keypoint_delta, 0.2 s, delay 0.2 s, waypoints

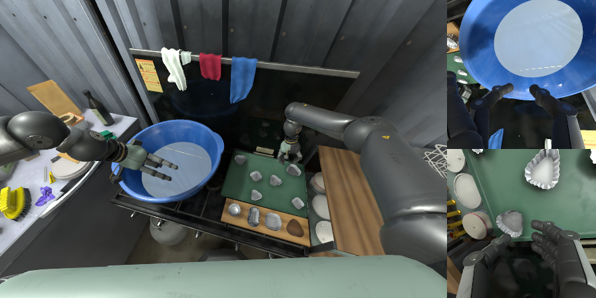R 364 680 482, 22 97 -11, -88 25 40, 34, tips 0 -27 145, 23 25 146, 0 25 147, -23 25 147. L -266 473 334, 26 87 42, -84 -1 54, 27, tips 0 23 145, 23 -102 129, 0 -21 146, -23 -103 129. Base. Head -2 50. Camera 1478, 0 77 64, 100 0 0

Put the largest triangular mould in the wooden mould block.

R502499507503498495498501504t500500500i500500500m500500500r500500500 L501500499495499503504499498t500501500i500500500m500500500r500500500 B500500500
